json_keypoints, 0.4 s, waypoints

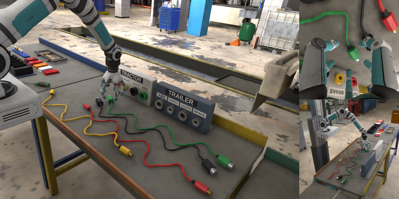R 654 143 928, 8 13 -99, 33 93 15, 90, tips 0 -53 147, 50 -16 147, 31 43 147, -31 43 147, -50 -16 147. Base. Camera -83 -756 1493, 68 57 -46, 67 -74 7
{"arm": {"points": [644.9, 127.4, 1047.0, 635.8, 91.2, 920.3, 672.1, 194.2, 936.4], "thumb": [0.0, -53.4, 146.7], "index": [50.4, -16.4, 146.7], "middle": [31.3, 42.8, 146.7], "ring": [-31.4, 42.8, 146.7], "little": [-50.4, -16.4, 146.7]}, "base": [0.0, 0.0, 0.000]}

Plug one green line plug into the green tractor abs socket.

{"arm": {"points": [646.5, 128.5, 1006.7, 636.9, 92.2, 880.0, 674.2, 195.0, 896.0], "thumb": [0.0, -53.6, 147.0], "index": [50.8, -16.6, 146.8], "middle": [32.2, 43.2, 146.8], "ring": [-32.2, 43.2, 146.8], "little": [-50.8, -16.6, 146.8]}, "base": [-0.1, -0.1, 0.000]}
